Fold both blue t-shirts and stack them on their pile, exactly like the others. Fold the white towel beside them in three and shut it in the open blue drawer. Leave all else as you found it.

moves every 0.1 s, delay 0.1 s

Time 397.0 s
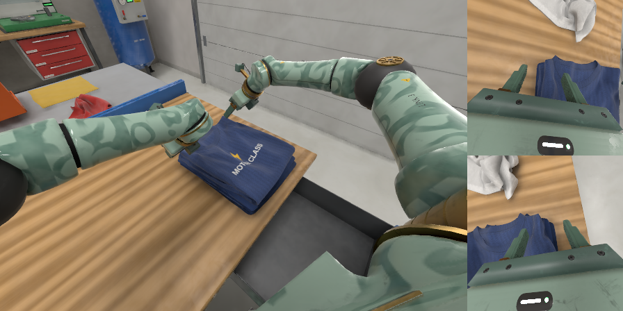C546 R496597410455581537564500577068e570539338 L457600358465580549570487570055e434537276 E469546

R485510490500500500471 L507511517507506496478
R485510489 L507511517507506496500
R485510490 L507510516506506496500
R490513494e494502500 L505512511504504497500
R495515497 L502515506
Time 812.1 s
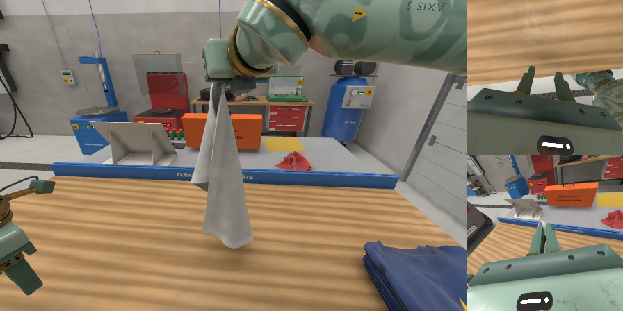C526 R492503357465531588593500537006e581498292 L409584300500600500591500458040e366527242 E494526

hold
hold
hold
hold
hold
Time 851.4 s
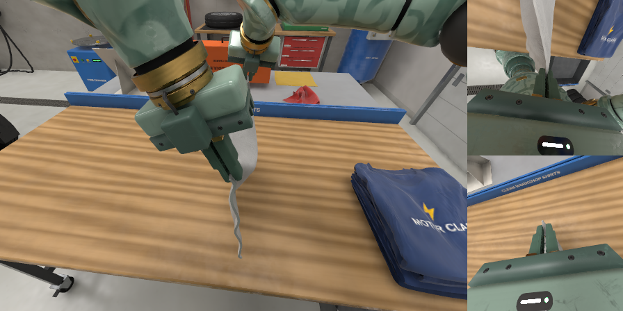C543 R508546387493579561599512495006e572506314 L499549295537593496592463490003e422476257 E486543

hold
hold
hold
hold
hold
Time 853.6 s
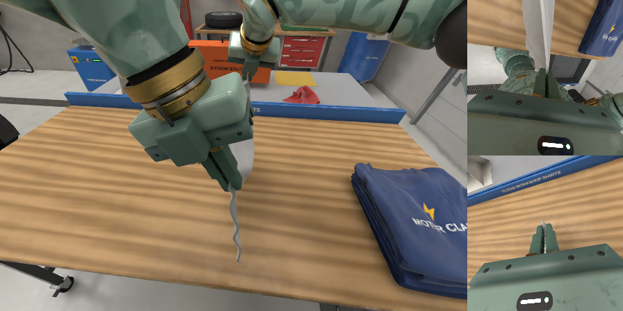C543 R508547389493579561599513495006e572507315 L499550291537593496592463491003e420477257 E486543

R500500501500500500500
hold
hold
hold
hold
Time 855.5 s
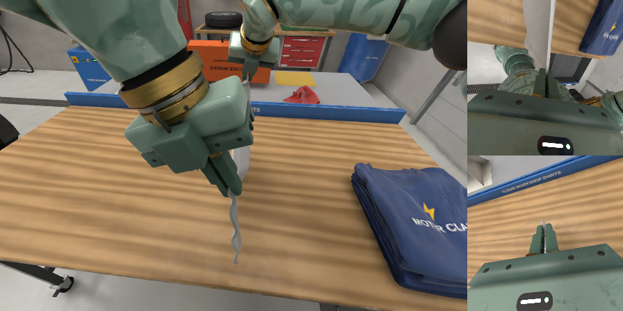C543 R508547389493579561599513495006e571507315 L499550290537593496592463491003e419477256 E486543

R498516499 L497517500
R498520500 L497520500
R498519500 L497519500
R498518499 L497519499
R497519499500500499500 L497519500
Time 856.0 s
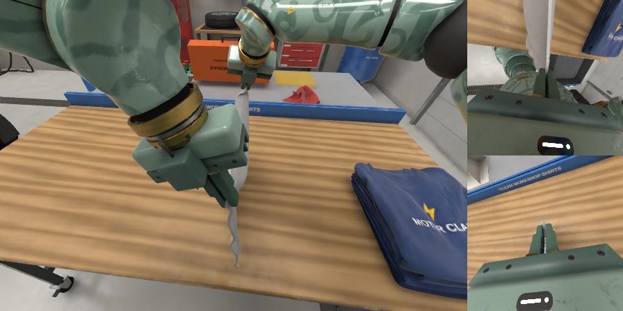C543 R507554390493579561599513495006e571511316 L497558290537593496592463491003e418479259 E486543

R493519500 L493520500
R488520501 L487520501
R485519500 L485519501500500499500
R485519500501501499500 L485519501500500498500
R486519501 L486519501
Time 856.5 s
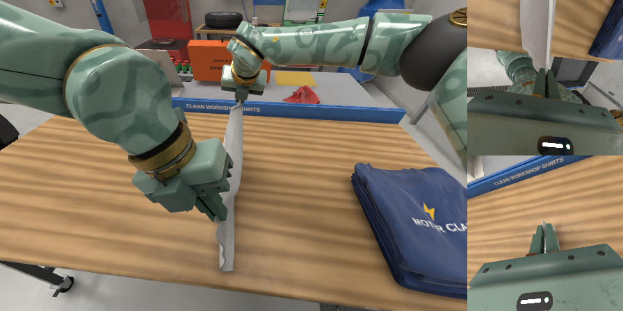C543 R503565390494579561599512495006e567516319 L493569290538592496592462491003e416482262 E486543

R486520500 L486519501
R486519500500500499500 L486519501501500499500
R487518500 L487518501
R492511500 L491511500
hold
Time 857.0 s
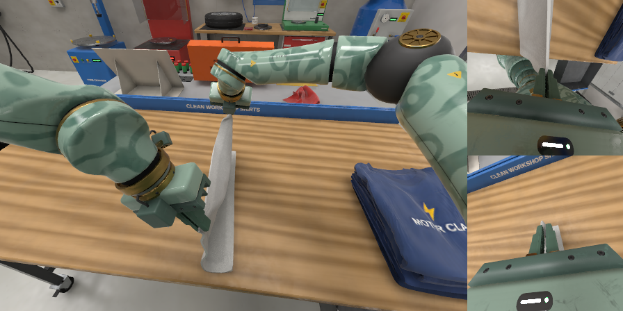C543 R495576391496579561599510494006e559522321 L485580291540592497591460491003e411487265 E486543

R501499499
hold
hold
hold
L500500499
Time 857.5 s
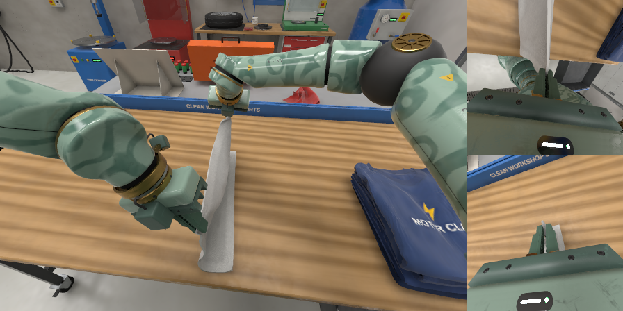C543 R494577391496579561599510494006e558522321 L484580291540592497591460491003e410487265 E486543

B501502500
B504511500
B509525500
B514538500
B517548500
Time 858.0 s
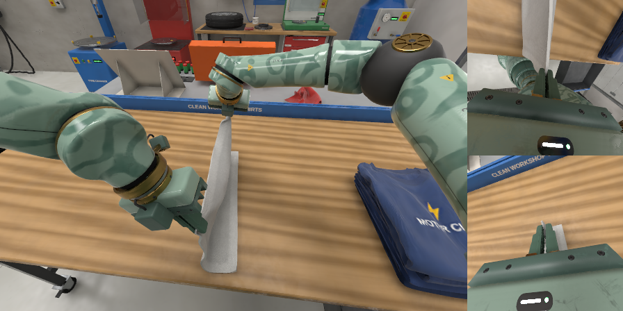C543 R494577391495579561599511494006e557522321 L484580291539592497591461491003e409487265 E486543

L498500500499500499500 B519553500
B519552500
B517547500
B513538500
B509525500
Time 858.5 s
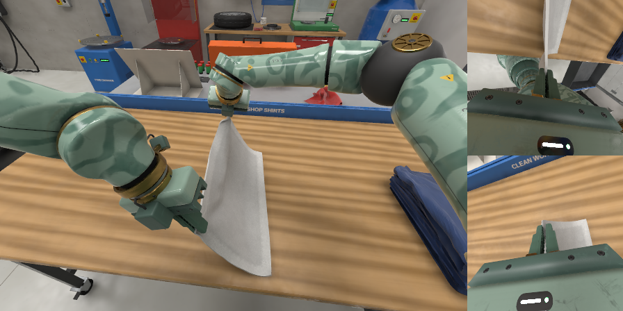C543 R495577391496579561599510494006e559522321 L484581291541591496591459491003e411488265 E486543

B504510500
hold
hold
hold
hold
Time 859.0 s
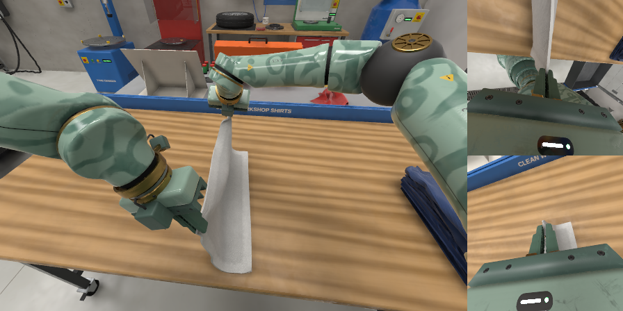C543 R494577391496579561599511494006e558522321 L484581291540591496591460491003e409488265 E486543

hold
hold
hold
hold
hold
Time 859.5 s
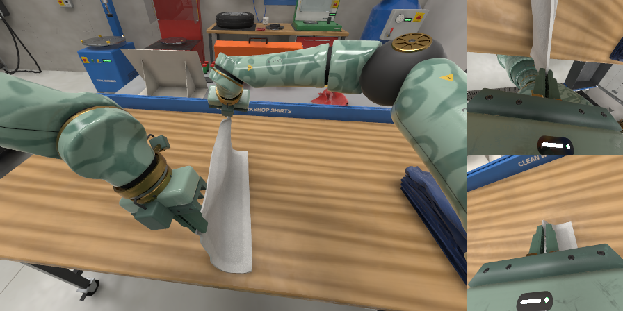C543 R494577391496579561599511494006e558522321 L484581291540591496591459491003e410488265 E486543

hold
hold
hold
hold
hold
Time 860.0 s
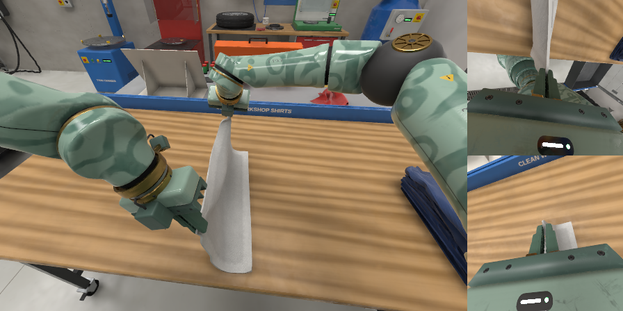C543 R494577391496579561599511494006e558522321 L484581291540591496591459491003e410488265 E486543

hold
hold
hold
hold
hold
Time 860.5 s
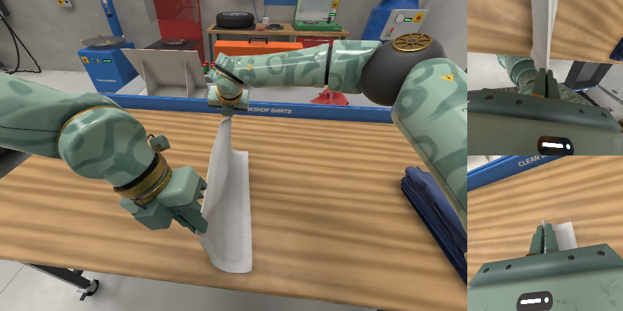C543 R494577391496579561599511494006e558522321 L484581291540591496591459491003e410488265 E486543

hold
hold
hold
hold
R501499499
R502499499 L502499499 B501502500
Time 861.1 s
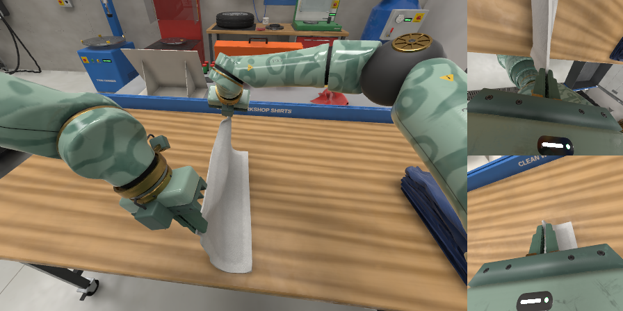C543 R494577391496579561599511494006e558522321 L484581291540591496591459491003e410488265 E486543

R504499499 L505499499 B501504500
R505500499 L506500499 B502505500
R507500499 L507500499 B502507500
R510499499 L509500499 B503509500
R511499498 L511499498 B504510500
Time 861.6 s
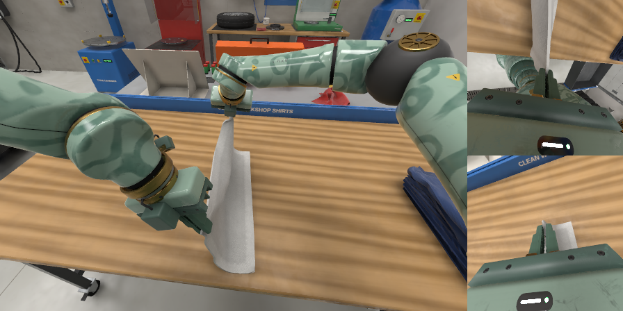C543 R497577390495579561599511494006e560522321 L487581291540591496591460491003e412488266 E486543

R512499498 L512499497 B504511500
R514499499 L513500498 B504512500
R515499498 L515500498 B505513500
R515499498 L515499498 B505514500
R516500498 L516499498 B505515500
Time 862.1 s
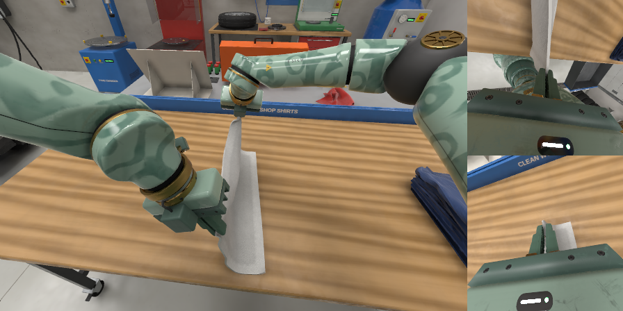C543 R504577390495579562599511494006e567522320 L494581290540591496591460491003e418487268 E486543

R516499498 L516499498 B505516500
R517499498 L516500498 B506516500
R516500498 L516500498 B506515500
R516500498 L516499498 B505514500
R516499498 L515499498 B505514500
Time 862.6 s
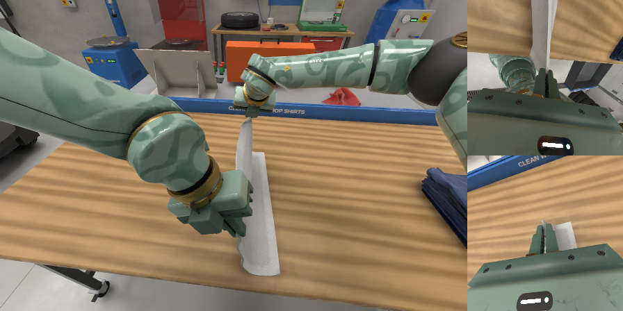C543 R513577389495579562599511494006e576521319 L502581289540591496591460491003e427486270 E486543

R515498498 L514499497 B505514500
R513499498 L513500498 B504513500
R512500499 L512500499 B504511500
R511500498 L511499498 B504510500
R510500499 L510499499 B503508500
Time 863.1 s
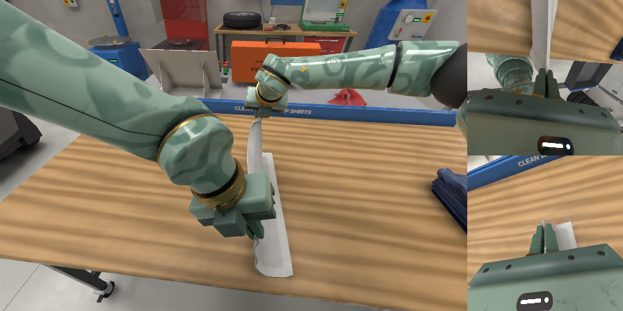C543 R520577388496579562599510494006e583521317 L510581289540591496591460491003e433486272 E486543

R507499499 L507500499 B502507500
R506499499 L505500498 B502505500
R504499499 L504499499 B501504500
R502500499
hold
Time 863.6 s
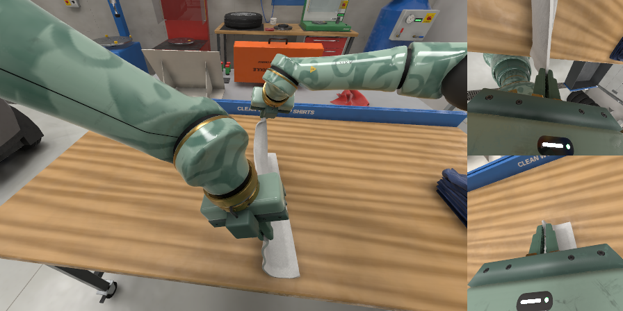C543 R524577388496579562599510494006e586522316 L513581288540591496591460491003e436486272 E486543

hold
hold
hold
hold
hold
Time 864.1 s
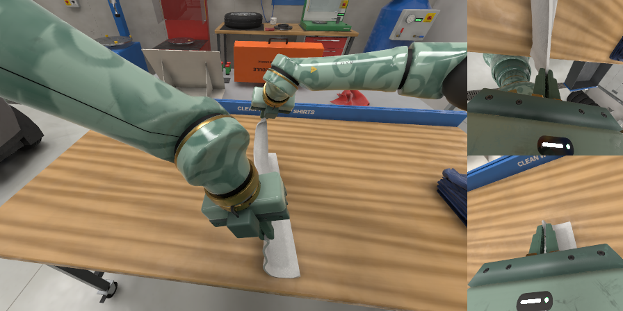C543 R524577388496579562599510494006e586522315 L514581288540591496591459491003e436486272 E486543

hold
hold
hold
hold
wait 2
R490507500 L490507500500500499500
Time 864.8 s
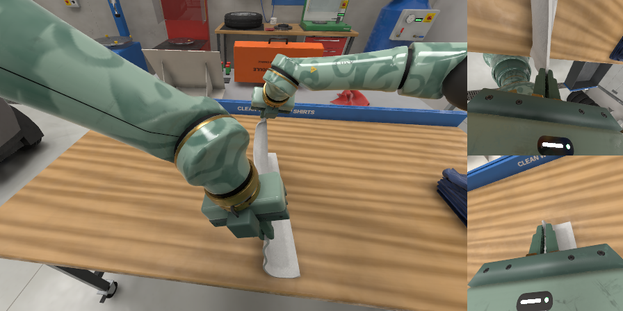C543 R524577388496579562599510494006e586522315 L514581288540591496591459491003e436486272 E486543

R480514502501500499500 L480514501
R474517503 L475517502500500498500
R475516502502500500500 L476516503500500498500
R476516501502500500500 L477516502500500498500
R476517502 L477516501
